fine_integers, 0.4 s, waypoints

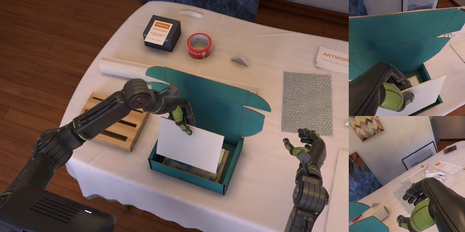R 601 -339 256, 57 67 -47, 76 -65 0, 34, tips 15 22 124, 21 71 125, 4 72 125, -12 73 122, -28 74 109. L 548 -45 227, -32 -57 -76, -94 8 33, 0, tips 15 -37 124, 21 -52 126, 4 -51 125, -13 -49 122, -28 -49 109. Base. Camera -55 -309 1353, 47 24 -85, 36 -93 -7
60147,-33925,25611,-21608,-9987,-12984,3444,1470,2214,12425,2096,7141,12521,405,7176,12542,-1243,7257,12173,-2761,7423,10923,54750,-4507,22692,17533,-17077,2301,0,1539,-3670,12384,2097,-5206,12575,379,-5120,12475,-1295,-4891,12162,-2751,-4908,10936,0,0,0

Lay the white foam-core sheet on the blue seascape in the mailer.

60101,-33843,25659,-21616,-10007,-12983,3476,1468,2201,12399,2094,7174,12512,408,7169,12545,-1246,7249,12177,-2753,7478,10945,54749,-5220,22547,17485,-17067,2262,32,1572,-5352,11779,2001,-4132,12142,434,-4806,12305,-1239,-4579,12069,-2748,-4896,10932,19,8,-1
